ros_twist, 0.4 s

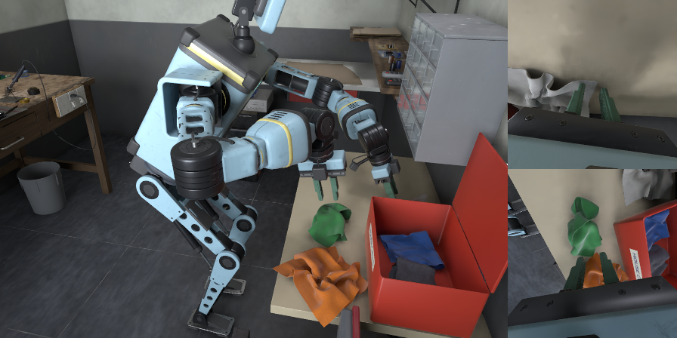R 439 -311 141, 24 9 -97, 97 -10 23, 28. L 644 -67 20, 44 -5 -90, 21 98 5, 28. Base. Camera 430 -1146 672, -19 85 -49, 97 22 0

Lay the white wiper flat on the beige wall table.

right_twist: {linear: {x: 0.000, y: 0.000, z: 0.000}, angular: {x: 0.00, y: 0.00, z: 0.00}}
right_gripper: {position: 0.028}
left_twist: {linear: {x: 0.004, y: -0.004, z: -0.010}, angular: {x: 0.03, y: 0.00, z: -0.02}}
left_gripper: {position: 0.028}
cmd_vel: {linear: {x: 0.000, y: 0.000}, angular: {z: 0.000}}
